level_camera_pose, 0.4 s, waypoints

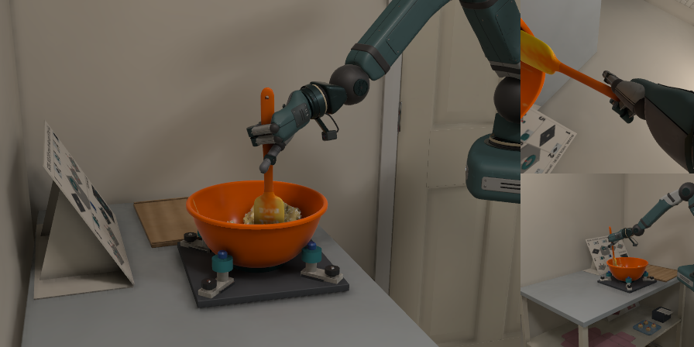R -40 292 1208, -94 30 17, -16 8 -98, 0, tips 65 96 79, 23 46 56, 6 45 54. Base. Camera 606, 0 28 96, 100 0 0
R490573552406530517484508402000t500500500i500500500m500500500 B500500500

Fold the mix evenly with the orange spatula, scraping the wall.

R488576549406529517487514402000i500503499m500502498
